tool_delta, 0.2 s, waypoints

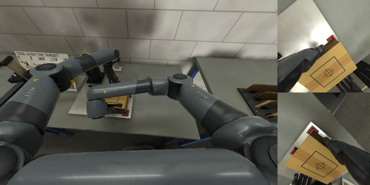R -181 518 302, -4 37 93, -19 91 -37, 28, tips 58 103 74, 33 142 98, 6 152 102, -22 144 97. L -191 513 403, -2 32 -95, -9 -94 -32, 23, tips 58 -103 74, 33 -141 99, 6 -144 110, -21 -135 106. Base. Head -2 55. Camera 657, 0 82 57, 100 0 0

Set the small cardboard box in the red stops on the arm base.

R500500501500500500499t501500500i500500499m500500500r500500500 L500500500500500500503t500500500i500498497m500493493r499492493 B500500500 E501500
